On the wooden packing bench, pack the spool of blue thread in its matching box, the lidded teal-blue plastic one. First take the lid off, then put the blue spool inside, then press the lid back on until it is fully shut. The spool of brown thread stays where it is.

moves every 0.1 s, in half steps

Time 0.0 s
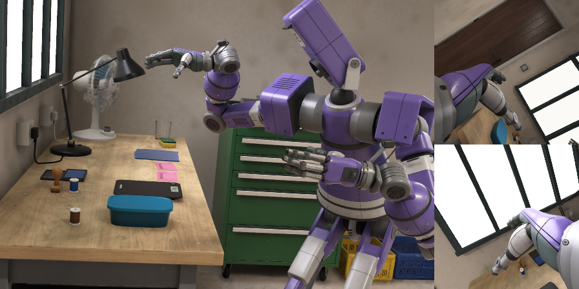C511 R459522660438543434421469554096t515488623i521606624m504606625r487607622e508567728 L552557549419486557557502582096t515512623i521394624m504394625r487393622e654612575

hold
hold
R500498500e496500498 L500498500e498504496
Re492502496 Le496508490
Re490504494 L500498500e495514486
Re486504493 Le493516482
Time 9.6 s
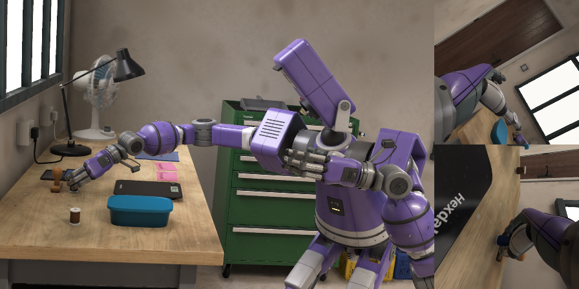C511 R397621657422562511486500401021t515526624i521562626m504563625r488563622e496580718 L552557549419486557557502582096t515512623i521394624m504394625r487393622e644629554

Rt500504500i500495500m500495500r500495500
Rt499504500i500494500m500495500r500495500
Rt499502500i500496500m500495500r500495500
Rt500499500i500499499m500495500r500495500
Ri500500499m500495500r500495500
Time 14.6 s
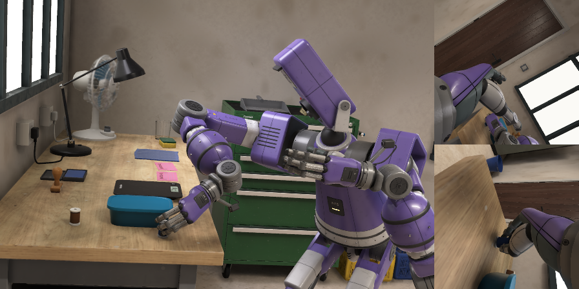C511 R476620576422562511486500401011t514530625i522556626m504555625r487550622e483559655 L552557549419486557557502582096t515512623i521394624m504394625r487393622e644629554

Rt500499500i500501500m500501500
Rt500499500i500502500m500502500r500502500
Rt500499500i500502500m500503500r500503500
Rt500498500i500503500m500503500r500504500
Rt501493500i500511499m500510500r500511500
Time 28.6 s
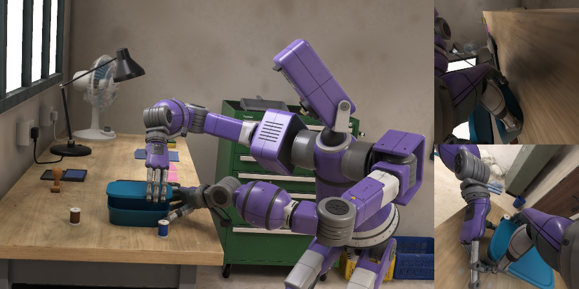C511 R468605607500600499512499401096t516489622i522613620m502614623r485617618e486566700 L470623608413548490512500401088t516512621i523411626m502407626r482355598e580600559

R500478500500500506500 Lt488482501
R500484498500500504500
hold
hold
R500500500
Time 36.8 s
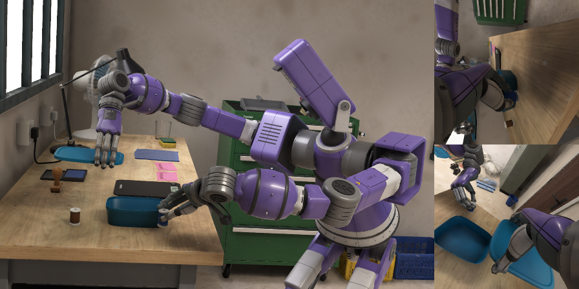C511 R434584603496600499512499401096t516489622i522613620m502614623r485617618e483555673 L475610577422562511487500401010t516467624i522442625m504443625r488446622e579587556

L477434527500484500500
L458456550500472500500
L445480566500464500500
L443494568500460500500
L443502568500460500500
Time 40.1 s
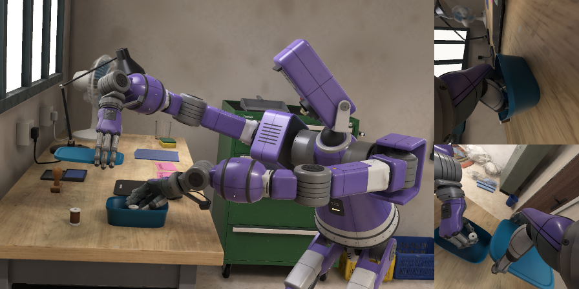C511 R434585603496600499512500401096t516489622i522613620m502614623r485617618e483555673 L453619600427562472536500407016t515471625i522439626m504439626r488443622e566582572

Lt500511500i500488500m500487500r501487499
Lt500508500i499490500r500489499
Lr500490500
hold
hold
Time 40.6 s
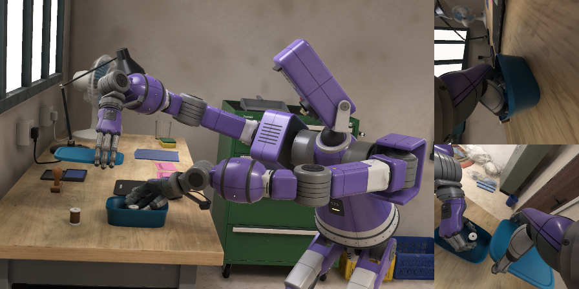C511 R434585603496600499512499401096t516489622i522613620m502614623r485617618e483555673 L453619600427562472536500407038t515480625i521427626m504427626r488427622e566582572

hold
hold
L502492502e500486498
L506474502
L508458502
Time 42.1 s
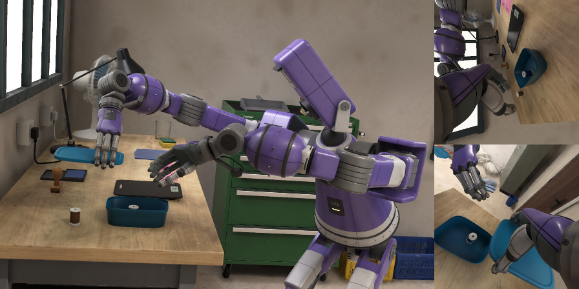C511 R434584603496600499512499401096t516489622i522613620m502614623r485617618e483555673 L471588576427561471537500407039t515480625i521427626m504426626r488426622e583566551

L532464445500498500500
L521474463
L513488478
L504496490
hold
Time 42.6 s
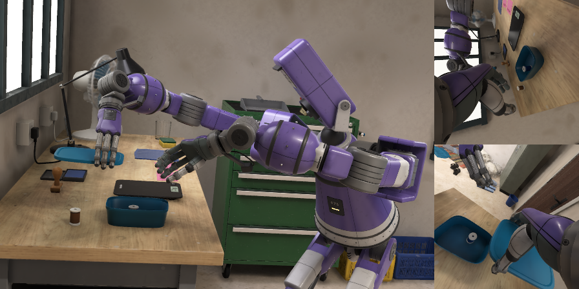C511 R433585603496600499512500401096t516489622i522613620m502614623r485617618e483555673 L475583569427561471537500407039t515480625i521427626m504426626r488426622e589564547

hold
L500500500
hold
R508506500
R526516503500500498500
R548530504498500498500
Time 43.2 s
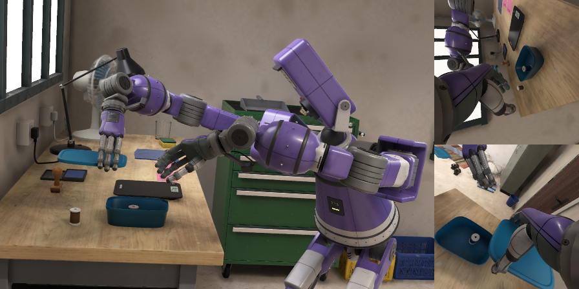C511 R437587603497600499512499401096t516489622i522613620m502614623r485617618e483556676 L475583569427561471537500407039t515480625i521427626m504426626r488426622e589564547

R570542507498500498500
R586550507498502496500
R596556510
R594558508496500496500
R590558508
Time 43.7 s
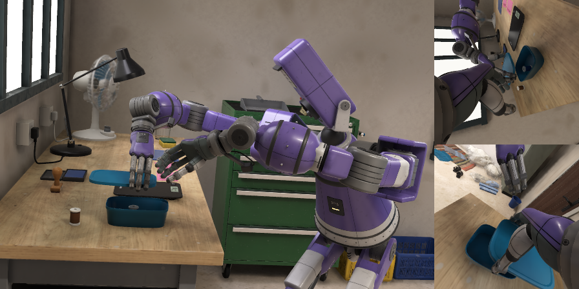C511 R459600605499600497511497401096t516489622i522613620m502614623r485617618e485563694 L475583569427561471537500407039t515480625i521427626m504426626r488426622e589564547

R572556507498500496500
R544552504
R522546501
R506538500
R502526500
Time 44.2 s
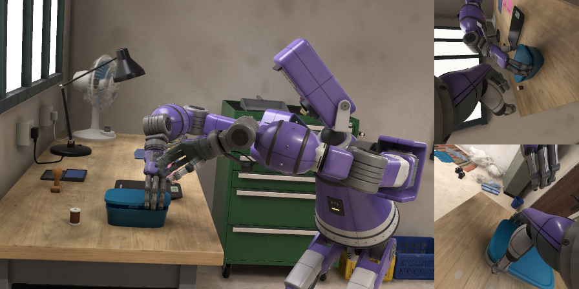C511 R467612606500600497510497401096t516489622i522613620m502614623r485617618e486567700 L475583569427561471537500407039t515480625i521427626m504426626r488426622e589564547

R500514500
hold
hold
R500500500
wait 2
R500502500
R500504500498498498500
R500506502
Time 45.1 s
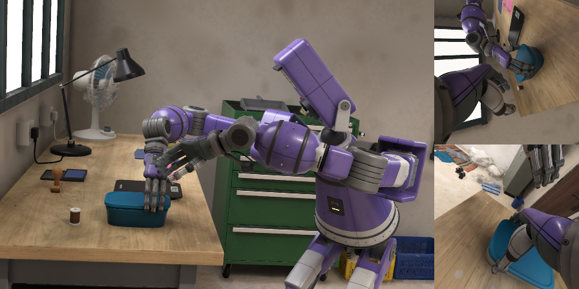C511 R468613605501600496511496401096t516489622i522613620m502614623r485617618e486568700 L475583569427561471537500407039t515480625i521427626m504426626r488426622e589564547

R500508502
R500508500
R500508500
R500508500
R500508500
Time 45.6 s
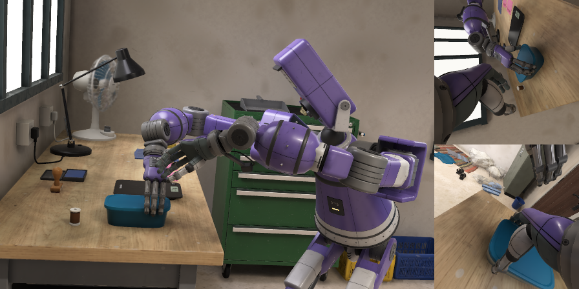C511 R468615606501600496512496401096t516489622i522613620m502614623r485617618e486569701 L475583569427561471537500407039t515480625i521427626m504426626r488426622e589564547

hold
R500504500
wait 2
R500502500t499525503i499491503m501489502r501492503
Rt500499500i500500501m500500501r500500501
R500500500i500501499m500501499r500501499
R500498500t500499500i500501499m500502499r500501499
R500498500t500500499i500501498m500502498r500502498
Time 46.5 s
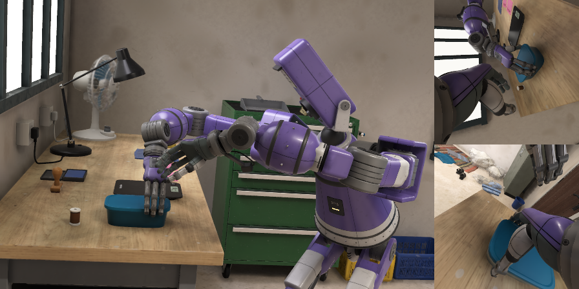C511 R468616606501600496511496401096t516485621i522615619m502616622r485619617e486568701 L475583569427561471537500407039t515480625i521427626m504426626r488426622e589564547

R500494500t500500499i500502498m500502498r500503498
R500486500t500492495i499508494m501508492r501508492
R500478500t498485491i499510492m501509490r502507492
R500468500502502502500t498487493i499506495m501507493
R500466500504502502500t499492494m501502497r502501498
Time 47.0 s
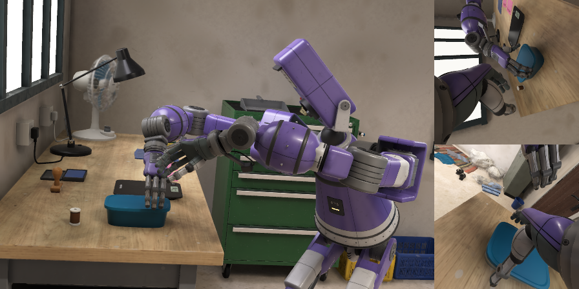C511 R467611606501600496511496401096t515472614i521625611m503625613r486627609e486568701 L475583569427561471537500407039t515480625i521427626m504426626r488426622e589564547

R500476498504500500500m501500500r501499500
hold
R500500500
Rr500499500
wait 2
R494498498t500504503i500495504m500494504r500495504
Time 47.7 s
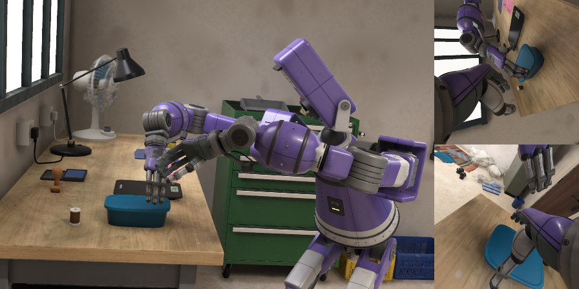C511 R468608606501600498511498401096t515469611i521624611m504625613r487625609e486566700 L475583569427561471537500407039t515480625i521427626m504426626r488426622e589564547

R488498498t500509506i500490508m500489508r500489508
R482496497502500500500t500511507i500489508m500488508r500489508
R480496497i500488508m500488508r500489508
R480496495t500505503i500487507m500488506r500489506
R480496495t500503502i500487505m500488503r500488504
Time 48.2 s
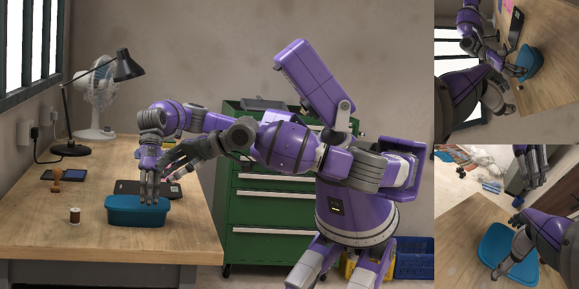C511 R463608605501600499511499401096t515481619i521609623m504609624r487610620e485565697 L475583569427561471537500407039t515480625i521427626m504426626r488426622e589564547

R480496495t500504503i500487503m500488501r500487502
R480496495502502502500t500507503i500490500m500488500r500488500e496502490
R480496497t500510504i500489500m500487501r500488500
R480496497t500513503i500491500m500494501r500490500
R482496497m500495500r500495500
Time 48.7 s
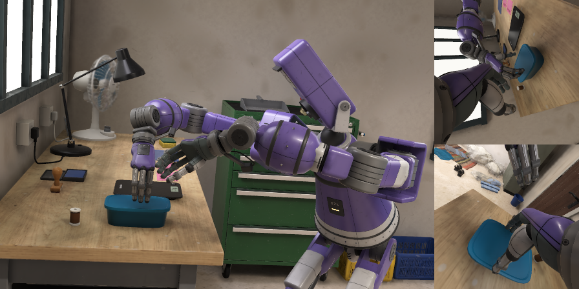C511 R458606604500600500510500401083t515492624i521590625m504590626r488590622e484565694 L475583569427561471537500407039t515480625i521427626m504426626r488426622e589564547

R484500497t500511500i500497500m500497499r500497500
R486502497t500510500
R490504498t500504501i500497500m500498500
R496508498t501519500i500488499m500493499
R500508500t500502499i500501500m500500501
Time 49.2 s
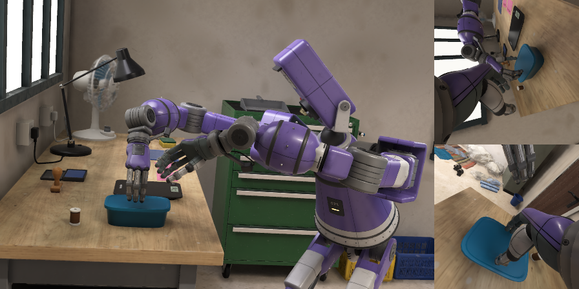C511 R455607603500600500510500401062t515507626i521583625m504585625r488588622e484564692 L475583569427561471537500407039t515480625i521427626m504426626r488426622e589564547

R500506500t500497499i500504500
R500506500t500493499
R500510500t500498500m500501500
R500514500
R500516500
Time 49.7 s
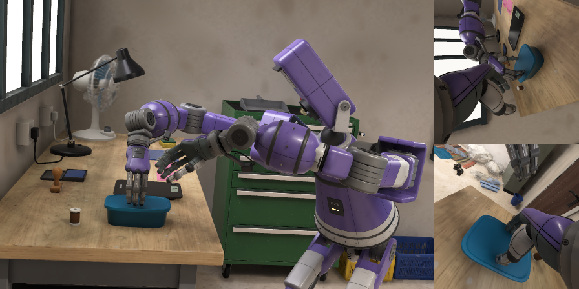C511 R455609603500600499510499401065t515507625i521587625m504587625r488588622e484565692 L475583569427561471537500407039t515480625i521427626m504426626r488426622e589564547

R500518502
R500524502
R500530502m500501500
R498538502
R498542504t501502500
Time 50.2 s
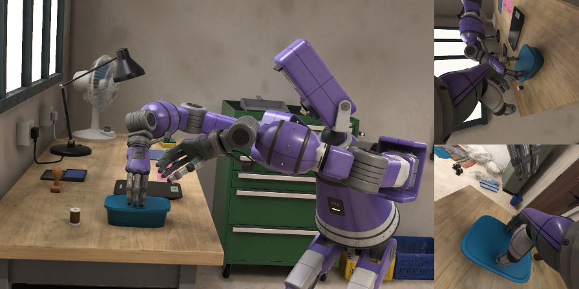C511 R455610603499600499510499400066t514505624i521586625m504585625r488588622e484565692 L476583569427561471537500407039t515480625i521427626m504426626r488426622e589564547

R498542504t501503500m500503501
hold
Rt501504501
Rt501505501i500502501
Rm500504501
Rt502505501
R498540506t502506501
R498532504i501503500
R498522504
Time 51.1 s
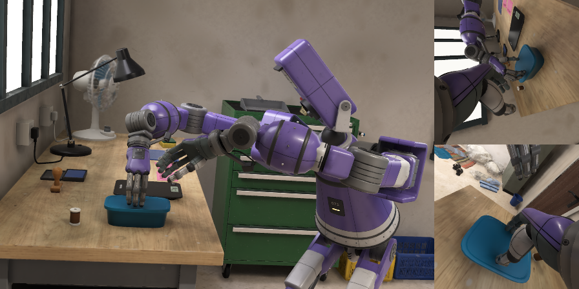C511 R455610603499600499510499401066t515506624i521587626m504587625r488588622e484565692 L476583569427561471537500407039t515480625i521427626m504426626r488426622e589564547

R500510504t501505500i500501500m500499500
R500494502t501510500i500496500m500496500
R500464502t501516499i500492500m500494500
R500430504500500500500t500496500i500500499m499500500
R495416524m500502500
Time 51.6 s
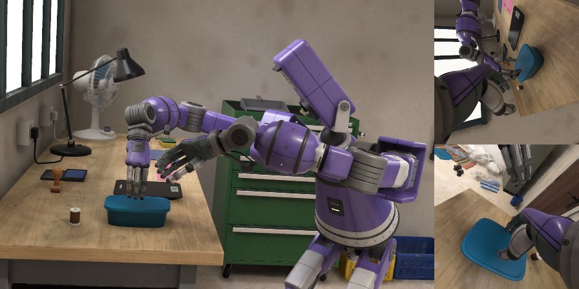C511 R455603604500600500510500401051t516517624i521582626m504584625r488588622e484563692 L475583569427561471537500407039t515480625i521427626m504426626r488426622e589564547

R488418548m500503500
R481428575
R478440589
R478444597
R478448593
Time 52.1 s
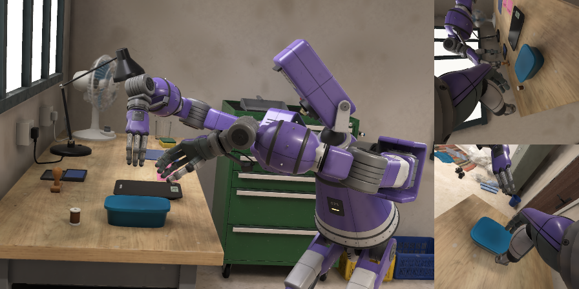C511 R451585622500600499510499401065t515507625i521587625m504587625r488588622e487562700 L475583569427561471537500407039t515480625i521427626m504426626r488426622e589564547

R483462569
R490478542
R495490518
R498498506
hold
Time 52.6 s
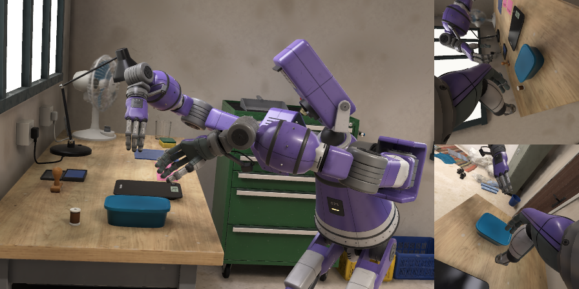C511 R448579633500600500510500401065t515507625i521587625m504587625r488588622e489562704 L475583569427561471537500407039t515480625i521427626m504426626r488426622e589564547

hold
hold
hold
hold
hold
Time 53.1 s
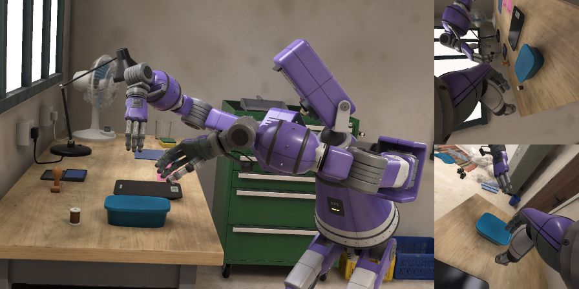C511 R448579633500600500510500401065t515507625i521587625m504587625r488588622e488562704 L475583569427561471537500407039t515480625i521427626m504426626r488426622e589564547

hold
hold
hold
hold
hold
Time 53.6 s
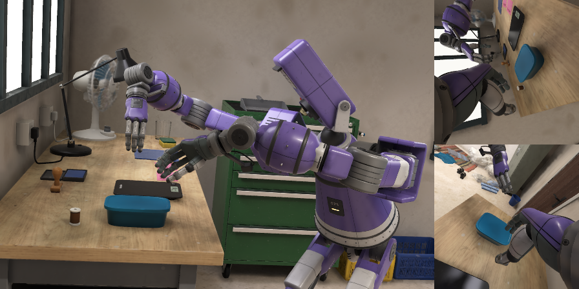C511 R448579633500600500510500401065t515507625i521587625m504587625r488588622e488562704 L475583569427561471537500407039t515480625i521427626m504426626r488426622e589564547

done
